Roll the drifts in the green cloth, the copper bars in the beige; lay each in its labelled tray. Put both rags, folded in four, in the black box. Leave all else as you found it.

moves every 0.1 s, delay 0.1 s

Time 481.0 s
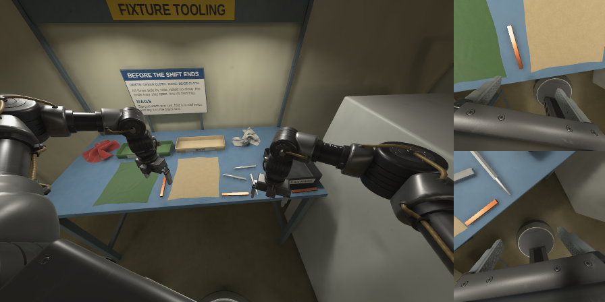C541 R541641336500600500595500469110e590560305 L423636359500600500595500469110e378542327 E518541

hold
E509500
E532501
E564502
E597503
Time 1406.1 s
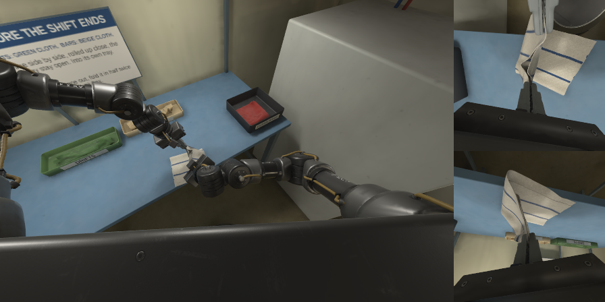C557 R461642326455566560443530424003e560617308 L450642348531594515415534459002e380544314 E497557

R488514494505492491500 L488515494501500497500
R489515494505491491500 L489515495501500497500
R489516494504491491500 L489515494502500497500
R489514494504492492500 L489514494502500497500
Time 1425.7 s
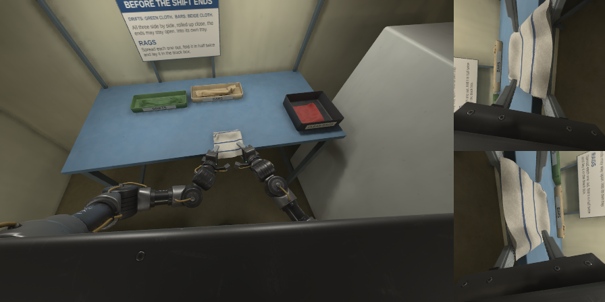C557 R515664362460541582483409537043e576642249 L487665358518542589491591458044e412627284 E497557

R501496499504500502493 L499496498505499499493
R501495498505500502500 L500495498505500499500
R501495498504500502500e498500493 L500495498504500499500
R500498499502500501500 L500497499503500500500
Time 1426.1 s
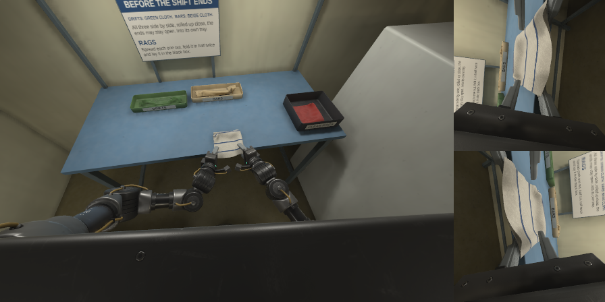C557 R516662361458535584485406531036e576642247 L486663357519536591493593465036e412628282 E497557

R500500500
L500501500
R500500500
hold
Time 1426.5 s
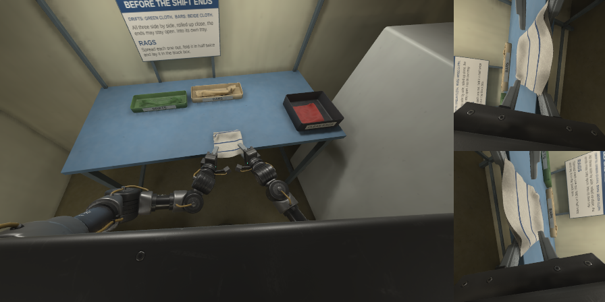C557 R516662361458533585486406530036e576642246 L486662356519534592493594467036e412629282 E497557

hold
R500502499500500500493 L500502500500500500492
R500503499500500500486 L500503499500500500485
R500503499 L500503499
R501503500500500500493 L500503499500500500488
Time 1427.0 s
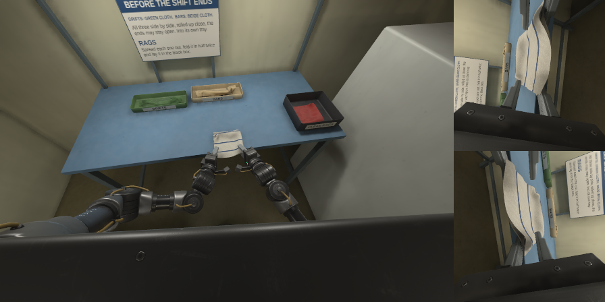C557 R516663361458533585486406530022e576642246 L486663356519534592493594467021e413629281 E497557

R501503499 L500503499
R501503499500500500493 L500503499500500500494
R500503499 L500503499
R500504499 L500503499500500500495
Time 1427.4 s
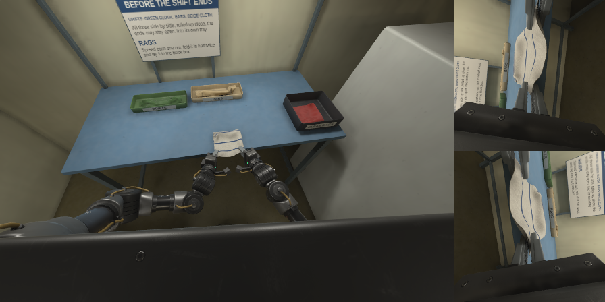C557 R516664361458533584486406530007e576642246 L486664356519534592493594467007e413629281 E497557

R500503499 L499503499
R500503499 L499503499
hold
L500502500
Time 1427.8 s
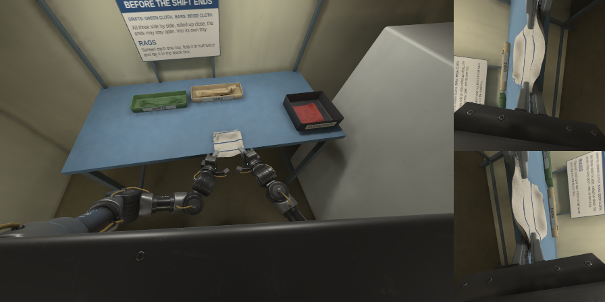C557 R516665360458533585486406530007e576643246 L486665356519534592493594467004e413629280 E497557

hold
hold
hold
R499494502495500502500 L499495502494501497500e488492509
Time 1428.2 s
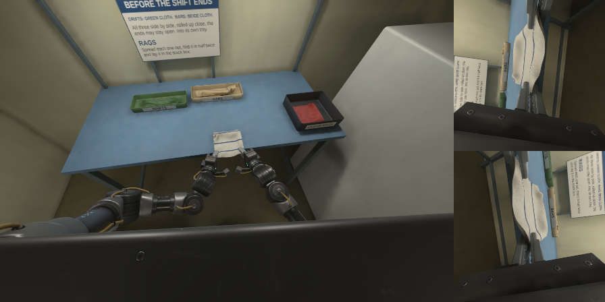C557 R516665360458533585486406530007e576643246 L486665356519534592493594467004e413629280 E497557

R497487504489500504500 L498487505489502493500
R496483505487500504500 L497483507487503492500
R496483504487500504500 L497483507488503492500
R496482503486499505500 L498482506488503492500
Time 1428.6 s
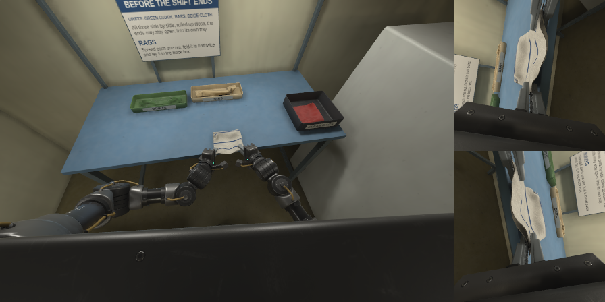C557 R515658362456545578491412546007e577642251 L485659358526546585501588452004e403623286 E497557

R497483503486499505500 L499482505488503492500
R498483504487500503500 L498482506487503494500
R497484505487500502500 L498484507487504497500
R496483505487500501500 L497483508487504498500
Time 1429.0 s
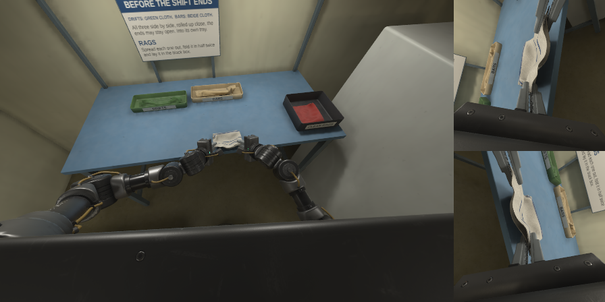C557 R513651363453557568496422562007e577640264 L485651361533557575506578438004e395616289 E497557

R497483505487500501500 L496483508487503498500e501485517
R497483505487500501500 L496484507487503498500
R497483505487500502500e492479553 L497483507486503499500
R497483505487500502500e503471558 L497483507486504499500
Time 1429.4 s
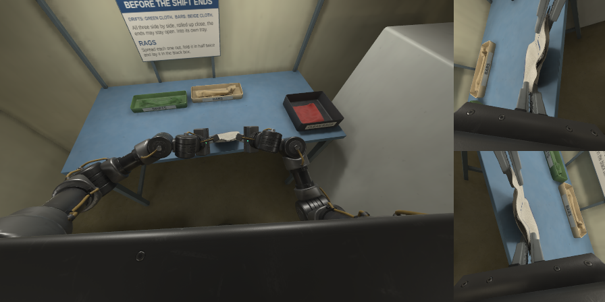C557 R512643365453567557498434575007e574634283 L483643364538569562505565424004e396610297 E497557

R497483505486500501500e523459562 L497484507486503499500
R497482504486500501500e537448562 L498483506486503498500
R498483503486500501500e536444555 L498482506487503499500
R499483502489500499500e526446546 L498481505490502501500e506470524
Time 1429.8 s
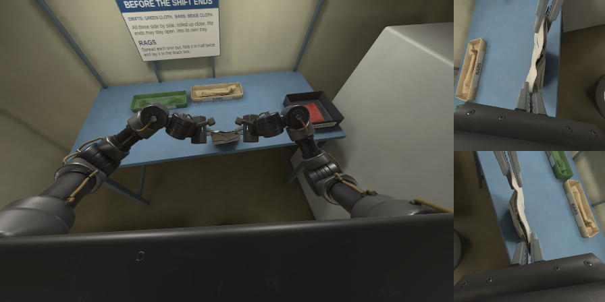C557 R511636367452576544499449586007e585615307 L481636367542578546502550413004e400599308 E497557

R498480502492501498500e518447539 L498480504492501502500e504465523
R498479502493502497500e512448535 L498479504494501503500e502463522
R498479502494503497500e506449530 L498479504495501503500e503463519
R498479502494503496500e503450527 L499479504495500503500e503463517
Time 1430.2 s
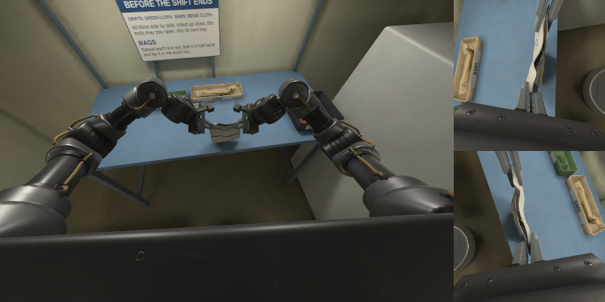C557 R510627369457582538500458591007e591593322 L481627369540584538500541409004e401584317 E497557

R499479502494503496500e500452523 L499479504494501503500e504463515
R499479502494503497500e497453519 L499478504494501503500e505463514
R498479502494502497500e495455516 L498478504495501503500e506463512
R498479502495502496500e493457514 L498479504495500503500e506464510
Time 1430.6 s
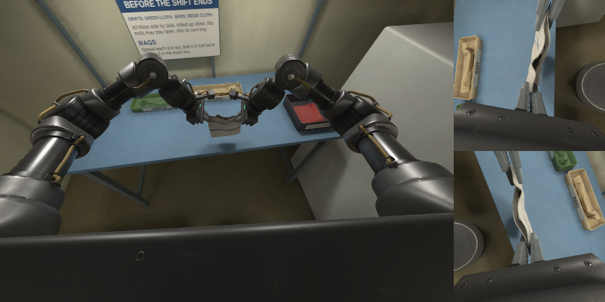C557 R510618370463587533502466594007e590573330 L480618370536588531497534406004e403568323 E497557

R498478502495503496500e491458512 L498479504495500503500e507464509
R499478502495503496500e490459509 L498479504495501503500e507464508
R499480502495503497500e491464507 L499480504495501503500e509467505
R499487501e493477504 L500487502e506479503
